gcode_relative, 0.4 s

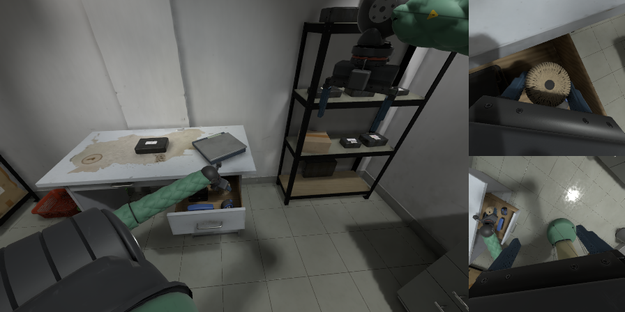R 629 124 684, 0 0 -100, 0 -100 0, 110. L 673 598 116, 53 9 -84, 17 -99 0, 71. Camera 129 62 876, 62 52 -58, 64 -77 0

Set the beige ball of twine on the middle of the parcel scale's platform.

T1 G91 G1 X0.0 Y0.2 Z0.0
T2 G91 G1 X-13.6 Y-2.9 Z21.0 A0.0 B0.0 C0.0 S61.6
